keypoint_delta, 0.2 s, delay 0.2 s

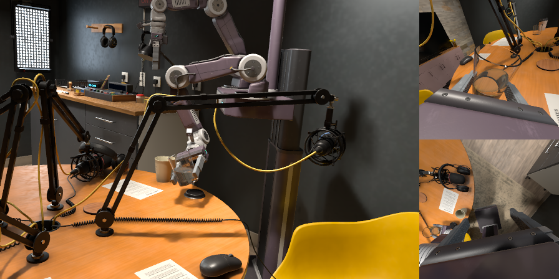R -234 51 1681, 0 100 0, -7 0 100, 110. L -55 395 1197, -13 32 -94, -86 43 27, 73. Camera 497, 2 21 98, 100 -7 0

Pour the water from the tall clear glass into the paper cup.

R500500501501500500501500500 L499508601525500492498490502
